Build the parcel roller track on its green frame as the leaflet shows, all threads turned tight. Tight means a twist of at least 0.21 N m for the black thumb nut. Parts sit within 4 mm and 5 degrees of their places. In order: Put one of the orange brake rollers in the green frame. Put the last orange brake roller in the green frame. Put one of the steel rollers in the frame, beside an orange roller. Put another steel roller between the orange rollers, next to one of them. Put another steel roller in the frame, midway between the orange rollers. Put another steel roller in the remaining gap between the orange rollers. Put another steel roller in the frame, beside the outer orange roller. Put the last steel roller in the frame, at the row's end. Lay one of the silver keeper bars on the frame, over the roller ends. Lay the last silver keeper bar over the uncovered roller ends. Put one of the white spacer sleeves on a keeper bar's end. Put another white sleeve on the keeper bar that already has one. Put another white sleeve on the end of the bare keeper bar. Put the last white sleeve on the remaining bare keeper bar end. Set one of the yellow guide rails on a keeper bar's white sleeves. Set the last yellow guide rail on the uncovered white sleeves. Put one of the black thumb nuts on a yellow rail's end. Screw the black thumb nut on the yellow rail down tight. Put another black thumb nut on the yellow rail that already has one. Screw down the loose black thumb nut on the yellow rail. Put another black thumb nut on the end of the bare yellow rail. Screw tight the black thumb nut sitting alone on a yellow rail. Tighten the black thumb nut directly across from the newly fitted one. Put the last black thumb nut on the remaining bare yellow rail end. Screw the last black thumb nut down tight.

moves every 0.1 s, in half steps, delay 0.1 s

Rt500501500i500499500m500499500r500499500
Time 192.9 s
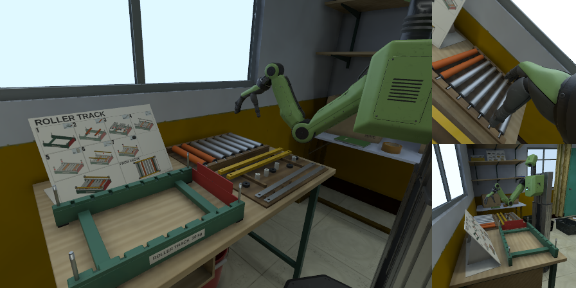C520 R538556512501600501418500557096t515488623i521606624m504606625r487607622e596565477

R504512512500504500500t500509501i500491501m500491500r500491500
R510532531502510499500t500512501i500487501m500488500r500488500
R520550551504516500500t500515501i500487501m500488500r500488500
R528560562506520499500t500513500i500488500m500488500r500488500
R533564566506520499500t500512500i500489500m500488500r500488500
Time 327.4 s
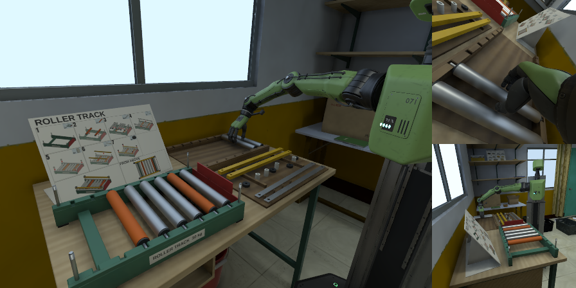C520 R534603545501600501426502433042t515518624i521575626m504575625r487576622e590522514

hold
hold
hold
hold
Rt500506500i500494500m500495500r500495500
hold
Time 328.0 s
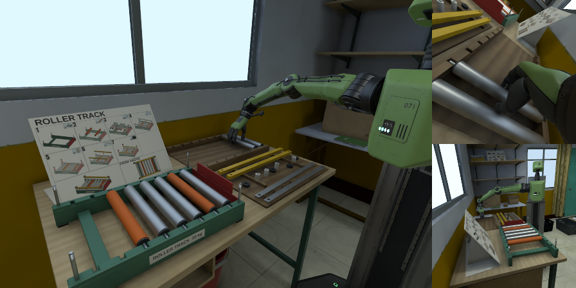C520 R534604545501600501426502433042t515518624i521575626m504575625r487576622e590524514

Rt500506500i500494500m500495500r500495500
Rt500505500i500493500m500495500r500495500
Rt500504500i500498500m500495500r500495500
Rt501504499i500496499m500499499r500493500
Rt502516495i500491497m500497498r500498499
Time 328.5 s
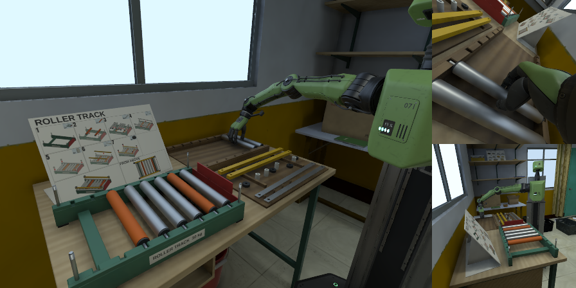C520 R534604545501600501426502433029t515524625i521568626m504568626r487568622e590524514

Rt503527491i500485495m501494497r501496499
Rt503530489i499483494m501492497r501495499
Rr500496499
Ri499483495r500495499
hold
Rm500492498
R502496499
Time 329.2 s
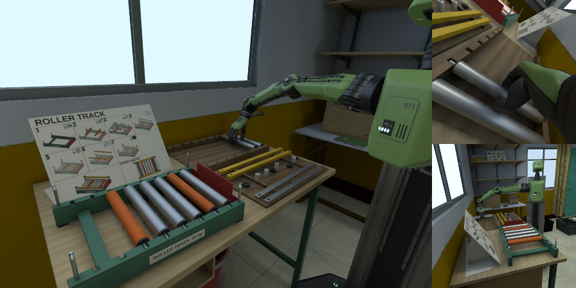C520 R534604545501600501426502433026t515527624i521567625m504568625r487568622e590524514

R501486497500500500500e500488500
R499472498e500472500
R500458500e500462500
R502446499i500482494r501494498e497458499
R501440497e496454497
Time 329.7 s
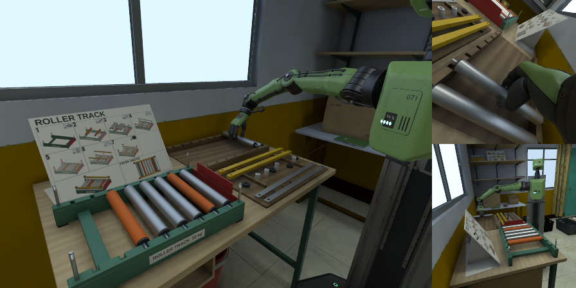C520 R534597545501600501426502432026t516527624i521568626m504568625r487567622e590519514

R501444497e497454499
R501450497e497456499
R501452497t500528490e500456500
R503452496e500456500
R503452496e500456500
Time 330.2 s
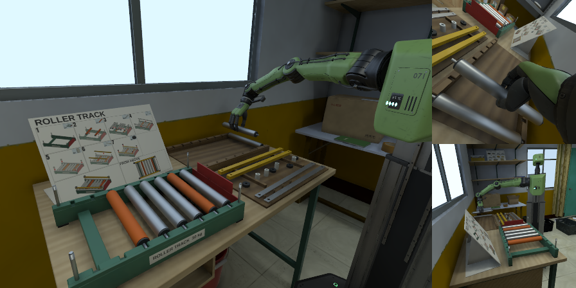C520 R534583545501600500427501432026t517527624i522567626m504567625r488567622e589506514

R503454496e500456500
R501456497e500456500
R502462499e503458501
R502472499e503468501
hold
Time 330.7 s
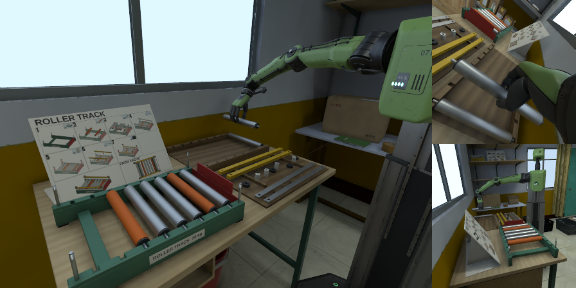C520 R534573545501600501426502433026t516527624i522567626m504567625r488567622e590493514

hold
hold
hold
hold
R478492484501502497500t499528490
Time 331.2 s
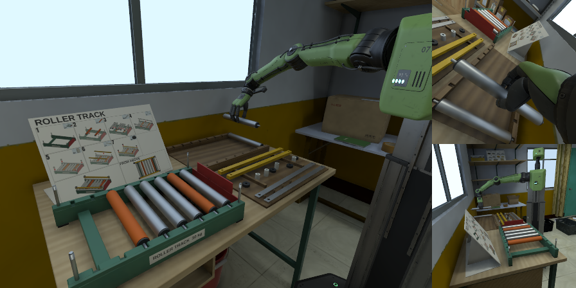C520 R534572545501600501426502433026t516527624i522567626m504567625r488567622e590492514

R453490471502506495500
R436490457503508494500
R429492447503510494500
R427492439504512495500
R430490436504512495500
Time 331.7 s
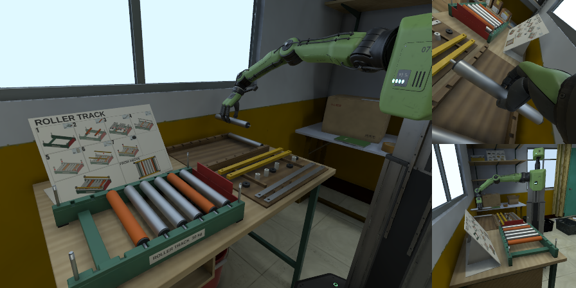C520 R520571535507600503422507438026t516527624i522567625m504568625r488567622e583487511

R432490432504512495500
R436492427503512496500
R441494423504512498500
R444496421504512498500
R450496418504512498500
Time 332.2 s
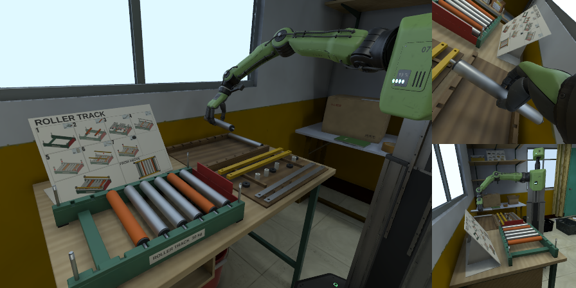C520 R503570515511599505416513447026t516527624i522567625m504568625r488567622e571479504

R455496415502514499500
R460498412502514499500
R466500411503512501500
R472500409501512502500
R478500407501512502500
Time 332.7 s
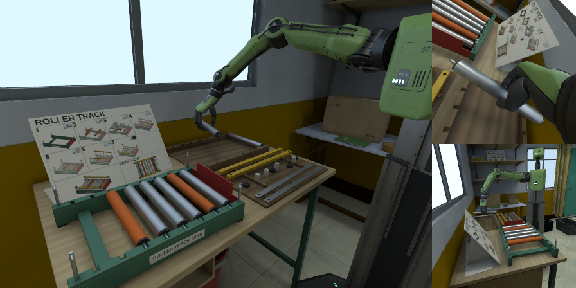C520 R492570492513599506410515458026t515527624i522567625m504568625r488567622e560471493

R482502406501512502500
R489504406499512503500
R496504412499512503500
R500502423499510503500
R504502439499508503500
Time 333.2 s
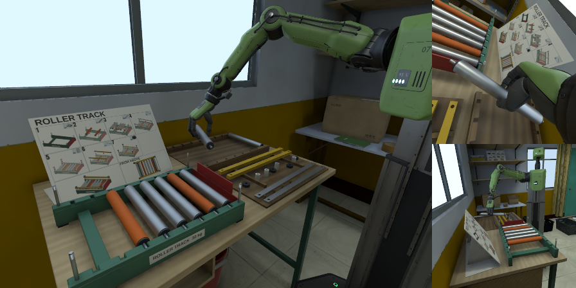C520 R488572467513599505406514469026t516527624i522567625m504568625r488567622e551465479

R504500457499506503500
R504498478498504501500
hold
hold
hold
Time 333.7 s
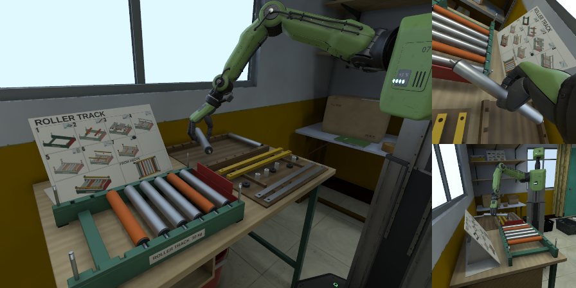C520 R489572459512599504405512473026t515527624i522567625m504568625r488567622e549463473

B501500501
B507500509
R499498498 B517500523
R494500494 B530501540
B541502554
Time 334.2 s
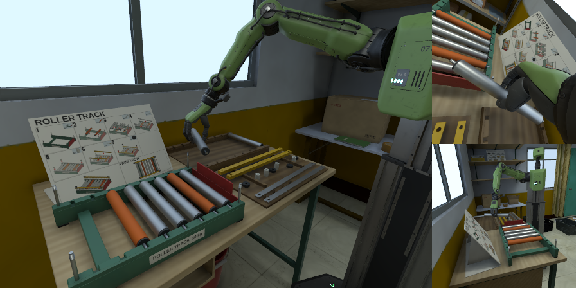C520 R483572452511599504406512469026t515526624i522567625m504567625r488567622e544463470

R490504490 B548503564
B553503569
B555504570
R502496499 B553504569
B548503562
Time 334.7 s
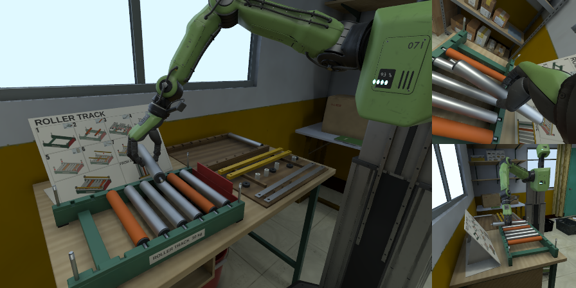C520 R449572397510599507417512446026t515526624i522567625m504568625r488567622e506463433

B540502550
B530502538
B519501524
R506494506
R505494509
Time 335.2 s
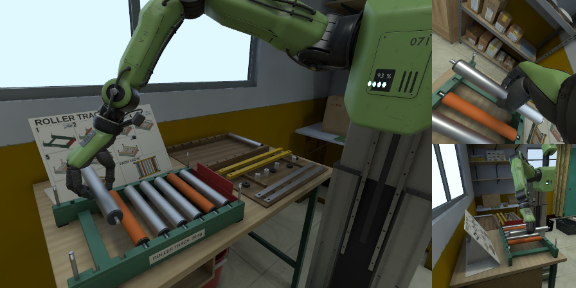C520 R435573360509599509426513435026t515526624i522567625m504568625r488567622e484463399

hold
hold
hold
R495496496
R495492498
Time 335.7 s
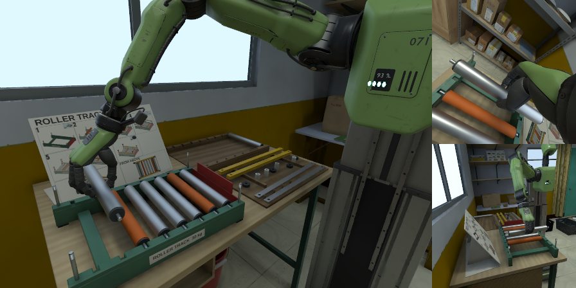C520 R435572362509599508425512435026t515526624i522567625m504568625r488567622e484463401

R496492500
hold
hold
hold
hold
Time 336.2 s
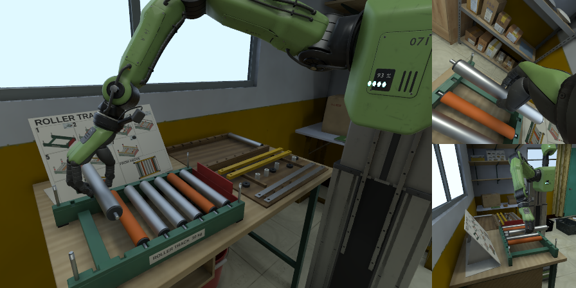C520 R434571362509599508425512435026t515526624i522567625m504568625r488567622e484463400

hold
R501498502
hold
hold
hold
R502502499
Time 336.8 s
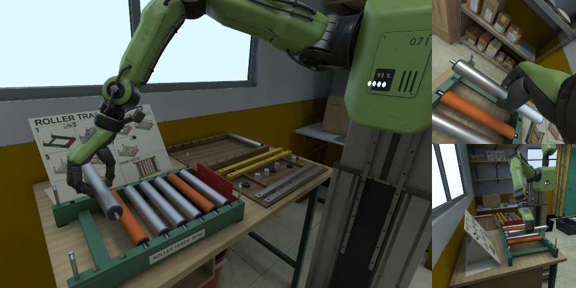C520 R435572363509599508425512435026t515526624i522567625m504568625r488567622e484463401

R500514500t499528490i499483495r500494498e500514500
R500528500e500530500
R499542498e500542496
R499552498e497548490
R499552498e499548494
